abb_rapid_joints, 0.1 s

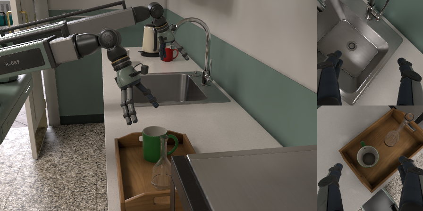R joints 12 103 54 -12 -77 115, 595 -333 170, 38 -29 -88, -60 -80 0, 126, tips 0 -75 145, 12 74 146, -12 74 147. L joints 4 102 261 -8 -78 125, 812 256 197, 40 16 -90, 60 -79 13, 126, tips 0 75 145, 12 -73 147, -12 -74 147. Torso joints 677. Camera 480 -1337 582, 15 92 -36, 99 -16 1
T_ROB_R: MoveAbsJ [11.6,103.2,54.3,-12.0,-77.4,115.4], vmax, fine, tool0;
T_ROB_R: g_MoveTo 126.1;
T_ROB_R: Set_thumb [0.0,-74.9,145.4];
T_ROB_R: Set_index [11.5,74.0,146.4];
T_ROB_R: Set_middle [-11.5,74.1,146.6];
T_ROB_L: MoveAbsJ [4.0,102.0,261.0,-7.7,-77.8,125.0], vmax, fine, tool0;
T_ROB_L: g_MoveTo 126.1;
T_ROB_L: Set_thumb [0.0,74.9,145.4];
T_ROB_L: Set_index [11.5,-73.4,146.6];
T_ROB_L: Set_middle [-11.5,-74.0,146.8];
Set_torso [677.0];

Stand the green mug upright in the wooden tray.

T_ROB_R: MoveAbsJ [11.7,109.7,43.9,-11.8,-84.0,114.0], vmax, fine, tool0;
T_ROB_R: Set_thumb [0.0,-75.1,145.5];
T_ROB_R: Set_index [11.5,73.5,146.4];
T_ROB_R: Set_middle [-11.5,74.4,146.7];
T_ROB_L: Set_thumb [0.0,74.7,145.5];
T_ROB_L: Set_index [11.5,-73.8,146.8];
T_ROB_L: Set_middle [-11.5,-74.0,147.1];
